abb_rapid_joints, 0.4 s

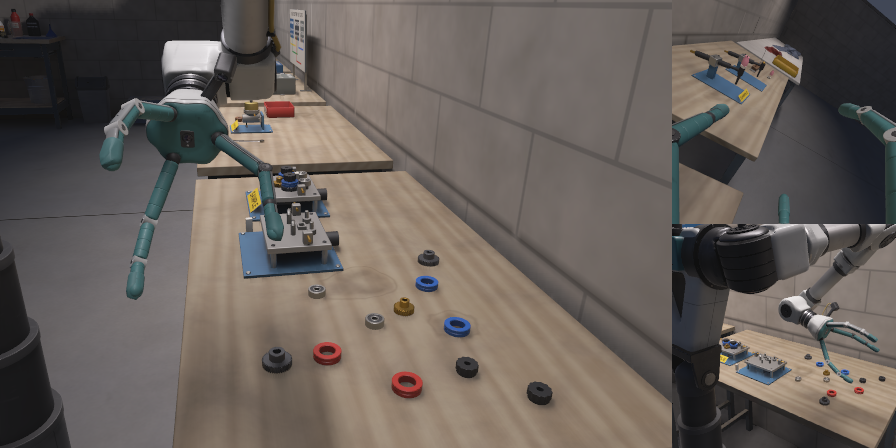R joints 106 19 -140 114 -94 114 86, 358 -336 1099, 1 -94 -34, -100 -3 5, 154, tips 0 -83 200, 73 42 200, -73 42 200. Torso joints 487. Base. Camera 427 -772 1281, 15 91 -38, 99 -15 2
MoveAbsJ [106.3,18.5,-139.6,113.9,-93.7,114.2,86.2], vmax, fine, tool0;
g_MoveTo 154.4;
Set_thumb [0.0,-83.5,199.7];
Set_index [72.6,41.7,199.9];
Set_middle [-72.6,41.7,199.9];
Set_torso [487.5];
Set_base [0.0,0.0,0.0];

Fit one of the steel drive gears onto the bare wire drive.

MoveAbsJ [106.6,18.4,-140.0,114.0,-93.5,113.7,86.2], vmax, fine, tool0;
g_MoveTo 122.7;
Set_thumb [0.0,-65.2,199.8];
Set_index [57.4,33.1,199.9];
Set_middle [-57.4,33.1,199.9];
